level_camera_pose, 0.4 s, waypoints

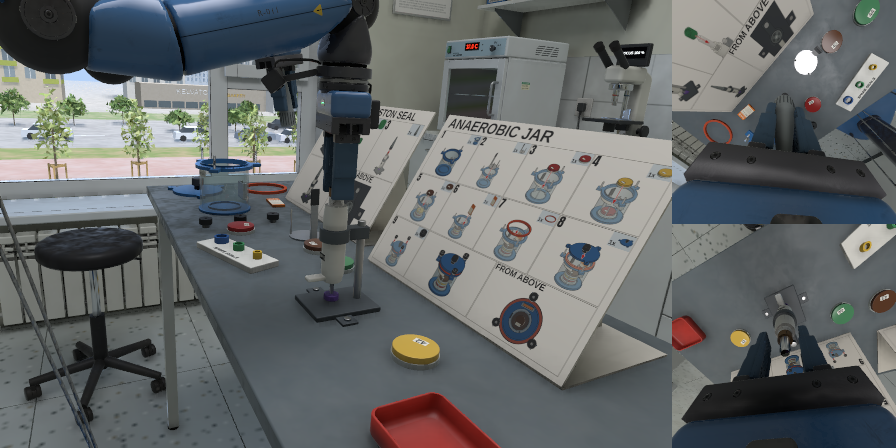R 10 128 634, 0 100 0, -24 0 97, 40. L -101 40 1020, 16 98 7, -49 14 -86, 25. Base. Camera 304, 1 27 96, 100 -5 0
R502532409500600500476500597040 L475510505516598507451514414025 B500500500

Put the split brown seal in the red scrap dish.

R502532408500600500476500597001 L475510505516598507451514414000
